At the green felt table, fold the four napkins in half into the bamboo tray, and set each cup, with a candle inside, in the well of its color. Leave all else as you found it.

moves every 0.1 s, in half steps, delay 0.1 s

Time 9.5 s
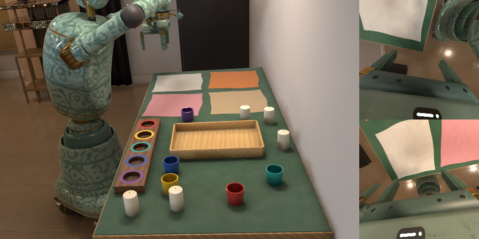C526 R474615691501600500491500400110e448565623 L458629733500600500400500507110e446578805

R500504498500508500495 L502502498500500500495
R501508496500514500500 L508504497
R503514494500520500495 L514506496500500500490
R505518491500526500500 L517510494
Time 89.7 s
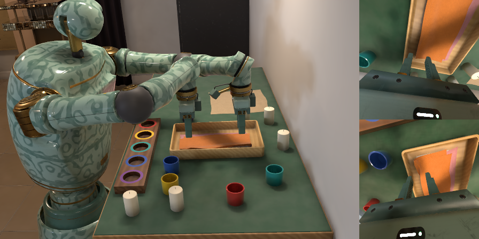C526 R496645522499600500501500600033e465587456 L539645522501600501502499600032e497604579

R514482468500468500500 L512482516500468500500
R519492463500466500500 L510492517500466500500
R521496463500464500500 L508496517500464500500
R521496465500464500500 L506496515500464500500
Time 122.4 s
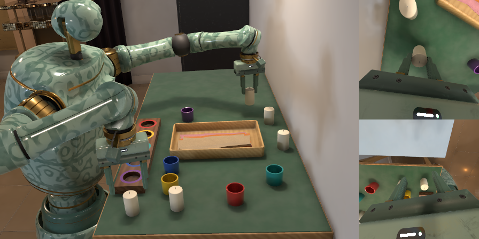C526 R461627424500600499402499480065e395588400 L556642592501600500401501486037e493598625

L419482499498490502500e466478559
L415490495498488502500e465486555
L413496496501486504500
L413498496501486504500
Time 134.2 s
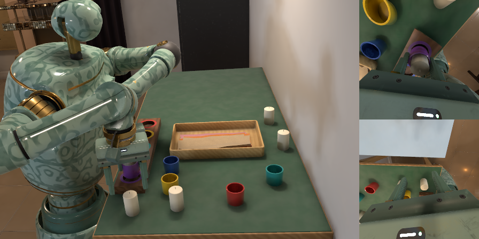C526 R461627424500600499402499480065e395588400 L451651483500600500404500473049e482586549

hold
hold
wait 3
L498502500
L498504500
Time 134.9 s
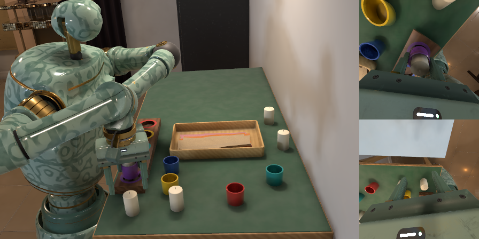C526 R461627424500600499402499480065e395588400 L450651483500600500404500473049e482586548

L498504500
L500506502
L500506502
L498506500
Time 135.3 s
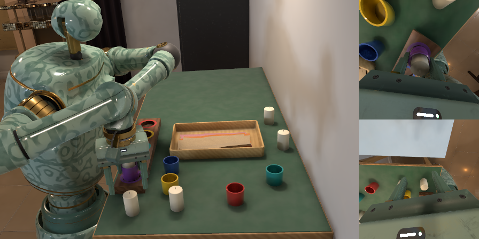C526 R461627424500600499402499480065e395588400 L450652483500600500404500473049e482587548

L498504500
L500502500
hold
hold
hold
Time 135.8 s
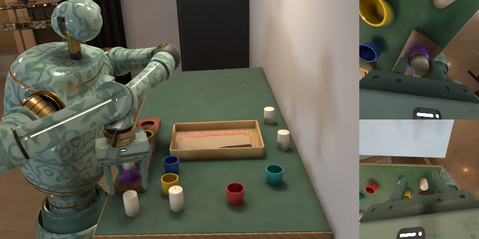C526 R461627424500600499402499480065e395588400 L450654483500600500404500473049e482588548

L498500500
L498502500
L498506500
L498508500
L500510500
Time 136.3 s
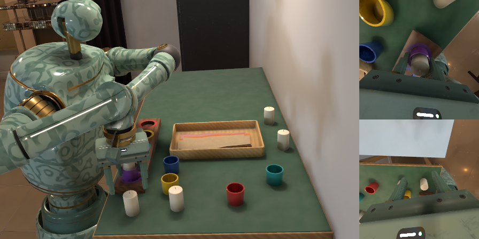C526 R461627424500600499402499480065e395588400 L450655483500600500404500473049e482588548

L500510500
L500506500
L498504500
hold
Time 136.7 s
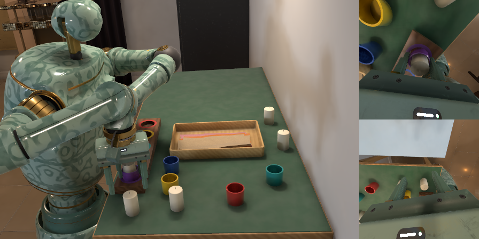C526 R461627424500600499402499480065e395588400 L450656483500600500404500473049e482589548

hold
L498506500500500500515
hold
hold
L500498502
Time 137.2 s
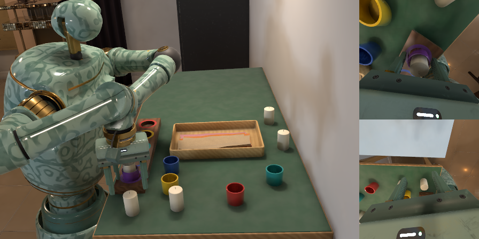C526 R461627424499600499402499480065e395588400 L450657483500600500404500473064e482590547

hold
hold
hold
L500492500
L498484500
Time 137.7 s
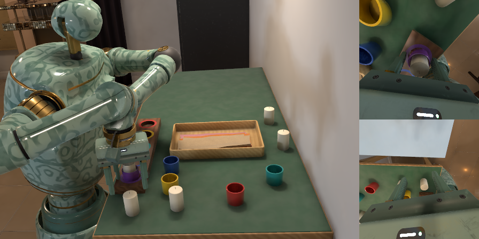C526 R461627424500600499402499480065e395588400 L450657483500600500404500473064e482590548

L498474500
L500466500
L502460502
L505456505500498500500
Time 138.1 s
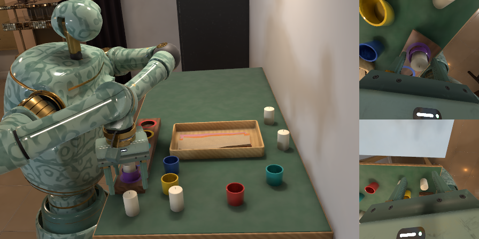C526 R461627424500600499402499480065e395588400 L450652483500600499404500473064e482586548

L512456513500496498500
L523458519500492498500
L536464529498488500500
L548470538496486501500
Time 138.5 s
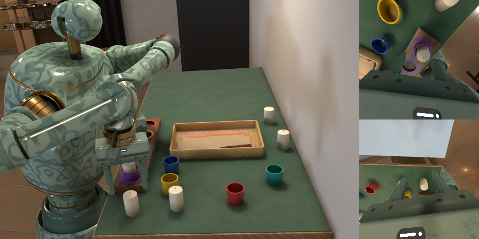C526 R461627424500600499402499480065e395588400 L453642485501600499405500469064e483580552

L555476547496486499500
L561480550498484498500
L567488549498482498500e527498567
L572494551496480499500e528508571
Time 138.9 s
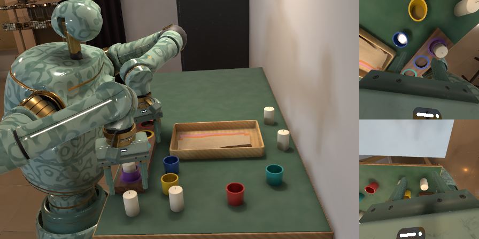C526 R461627424500600499402499480065e395588400 L466637495501600496409500459064e489576566

L574498555495480497500
L576498554497480496500
L576500554497480496500
L578500552495480497500
